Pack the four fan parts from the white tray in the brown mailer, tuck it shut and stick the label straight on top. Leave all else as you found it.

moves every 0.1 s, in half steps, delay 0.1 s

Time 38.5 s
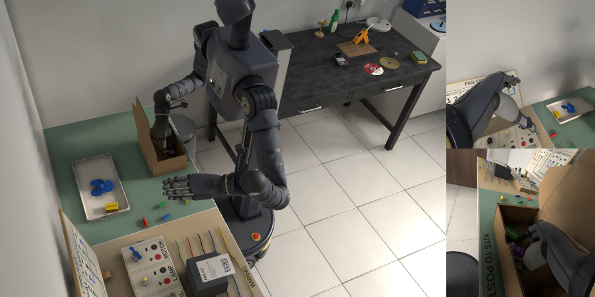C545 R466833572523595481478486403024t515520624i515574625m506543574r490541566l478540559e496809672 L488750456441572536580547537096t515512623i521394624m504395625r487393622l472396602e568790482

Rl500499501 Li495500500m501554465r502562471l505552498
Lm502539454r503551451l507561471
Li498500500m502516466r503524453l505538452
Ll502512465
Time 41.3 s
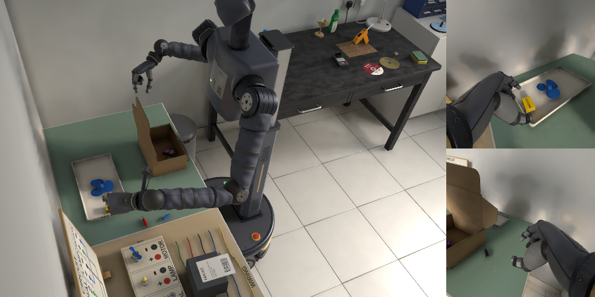C545 R429805639498582443417466455024t515520624i515574625m506543574r490540566l478539560e525792692 L424821492479581554597512519043t515493625i515413626m506457574r490459566l479461560e530802496

R487504530500510500500 L479522511
R495502511500504500500 L493508504
R500500502
hold
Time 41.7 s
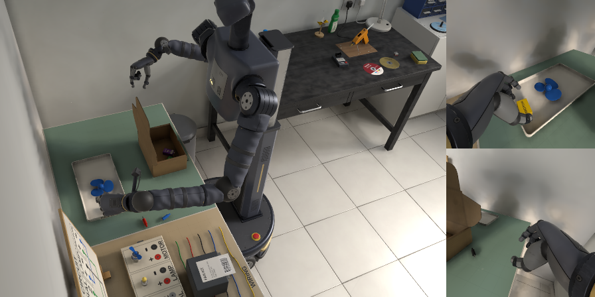C545 R427805644494581442414466461024t515520624i515574625m506543574r490540566l478539560e525792692 L420825494481582555598510519043t515493625i515413626m506457574r490459566l479461560e527802497

hold
L500506500
L500514498
L500522498500498500500
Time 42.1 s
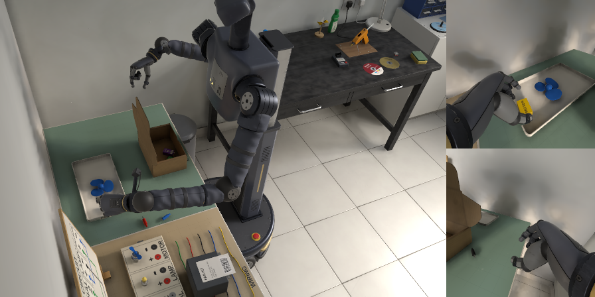C545 R427805644494581442415466461024t515520624i515574625m506543574r490540566l478539560e525792692 L420827494481582555598510519043t515493625i515413626m506457574r490459566l479461560e527802497

L500528498500496500500
L500532500500496500500
L500530500t500497500i500502500
L500524498500498500500t500496500i500503500
